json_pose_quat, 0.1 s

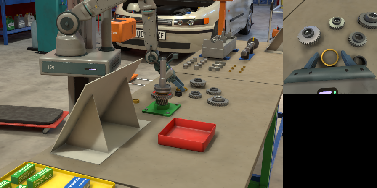R -18 560 818, -9 70 -71, 99 12 0, 76. Base. Camera 2010 658 1420, -94 -14 -30, -15 99 1
{"arm": {"position": [-0.018, 0.560, 0.818], "rotation": [0.286, -0.614, -0.692, -0.250], "gripper": 0.076}, "base": [0.000, 0.000, 0.000]}

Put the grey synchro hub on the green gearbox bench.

{"arm": {"position": [-0.017, 0.558, 0.825]}}
